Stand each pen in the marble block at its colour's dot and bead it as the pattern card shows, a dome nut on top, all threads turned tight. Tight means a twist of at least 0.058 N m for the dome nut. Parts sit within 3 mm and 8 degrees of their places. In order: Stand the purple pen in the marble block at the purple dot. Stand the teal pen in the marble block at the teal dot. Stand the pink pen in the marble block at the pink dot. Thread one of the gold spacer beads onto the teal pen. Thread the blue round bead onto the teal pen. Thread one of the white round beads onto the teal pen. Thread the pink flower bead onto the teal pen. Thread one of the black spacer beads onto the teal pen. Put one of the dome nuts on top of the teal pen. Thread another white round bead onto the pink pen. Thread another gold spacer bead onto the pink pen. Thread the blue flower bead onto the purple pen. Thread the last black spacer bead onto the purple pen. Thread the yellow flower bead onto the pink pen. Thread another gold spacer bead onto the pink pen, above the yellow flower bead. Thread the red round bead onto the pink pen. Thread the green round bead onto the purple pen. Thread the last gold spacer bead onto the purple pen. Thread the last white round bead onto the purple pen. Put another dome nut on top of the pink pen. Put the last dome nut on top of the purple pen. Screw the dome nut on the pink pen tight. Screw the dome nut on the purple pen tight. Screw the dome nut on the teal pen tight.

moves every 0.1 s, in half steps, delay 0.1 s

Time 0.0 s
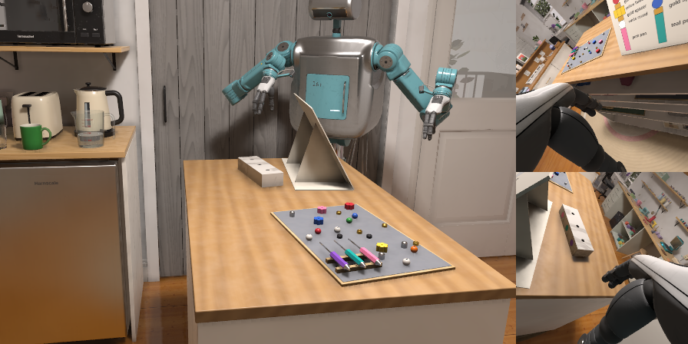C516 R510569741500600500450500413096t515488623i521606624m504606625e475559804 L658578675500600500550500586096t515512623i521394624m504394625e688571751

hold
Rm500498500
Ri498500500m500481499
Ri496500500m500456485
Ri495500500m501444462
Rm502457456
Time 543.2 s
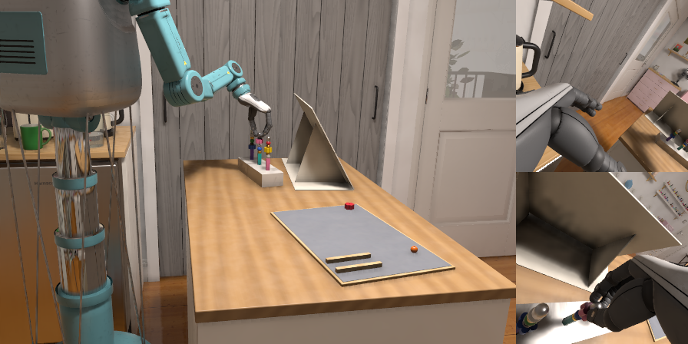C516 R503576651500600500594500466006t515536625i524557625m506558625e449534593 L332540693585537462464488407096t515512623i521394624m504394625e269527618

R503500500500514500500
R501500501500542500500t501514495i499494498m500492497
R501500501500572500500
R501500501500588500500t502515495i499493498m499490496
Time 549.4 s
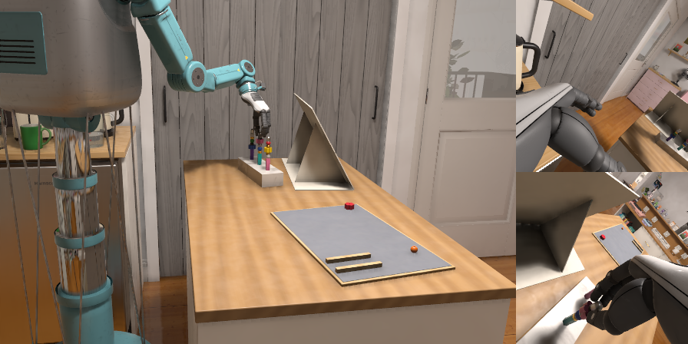C516 R504576652500600500562500421017t515532624i524563625m506565626e448529611 L332540693585537462464488407096t515512623i521394624m504394625e269527618

R499502499500424500500
R499502499500440500500m500499500
R499500499500470500500
hold
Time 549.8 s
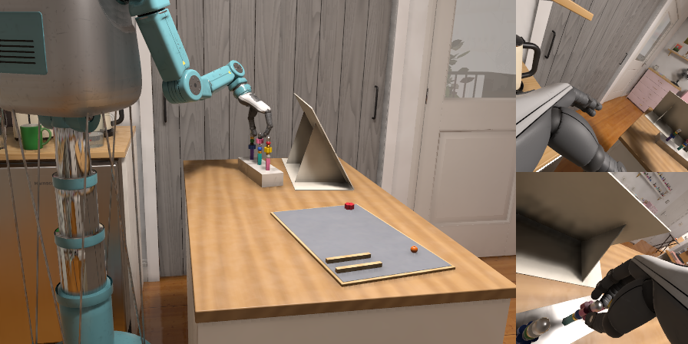C516 R504576651500600499588500453019t515530624i524564625m506564625e448534598 L332540692585537462464488407096t515512623i521394624m504394625e269527618

R501500501
hold
hold
R500500500500504500500t500502500i500498500m500498500
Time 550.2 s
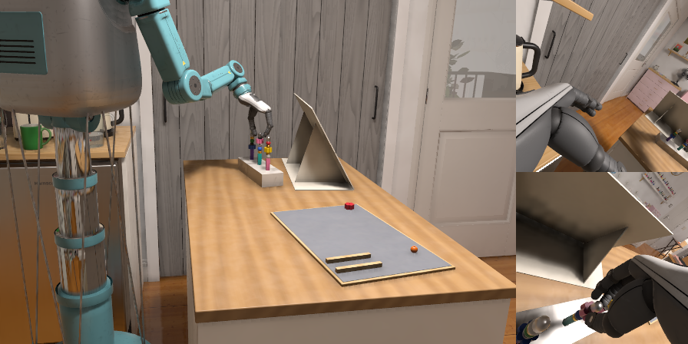C516 R504576651500600500588500453019t515530624i524564625m506564625e448534598 L332540693585537462464488407096t515512623i521394624m504394625e269527618

R500500503500506500500t500504500i500495500m500495500
R500500503500506500500t500504500
R501500501500508500500t500504500i500495500m500495500
R501500499500508500500t500504500i500495500m500495500
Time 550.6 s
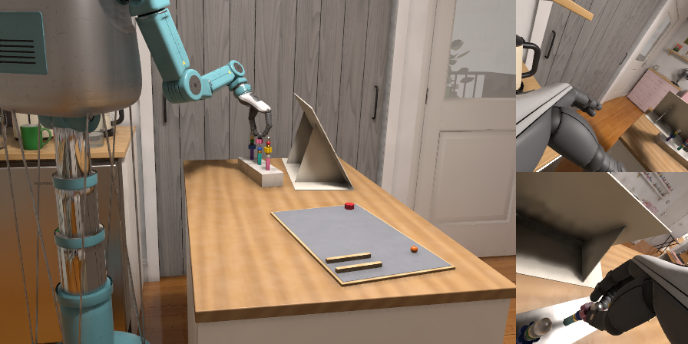C516 R504576652500600500586500449010t515534624i524559625m506559625e448533600 L332540693585537462464488407096t515512623i521394624m504394625e269527618

R500500500500506500500t500504500
R500500500500506500500t500504499i499498500m500498499
R500500500500514500500t501513495i498495497m500495496
R501500499500550500500t502519492i498493496m499492495
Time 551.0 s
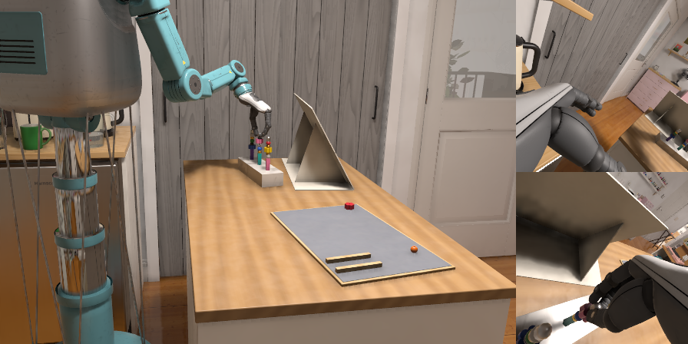C516 R504576652499600500582500443006t515536624i524556625m506558625e447533602 L332540693585537462464488407096t515512623i521394624m504394625e269527618

R501500499500586500500t501513495i499495497m499493496
R501500501500604500500m499492496
R501498501500602500500t502517494i499494498m500489495
R499496501500564500500t504516494i499495498
